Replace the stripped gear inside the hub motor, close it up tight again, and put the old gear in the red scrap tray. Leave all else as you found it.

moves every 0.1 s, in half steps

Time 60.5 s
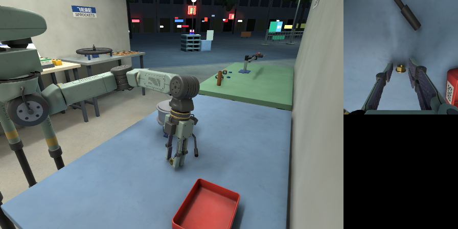C525 R501605379487599489567500426039e447553452

hold
R500500500500500500462
hold
hold
hold
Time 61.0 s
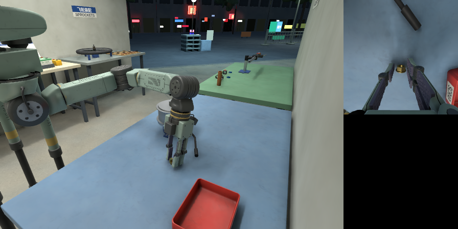C525 R501605379487599489567500426028e447553452

hold
hold
hold
hold
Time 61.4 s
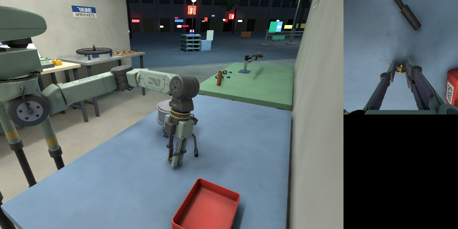C525 R501605379487599489567500426025e447553452

R502498499
R500488500
R500478500
R500476500502500499500
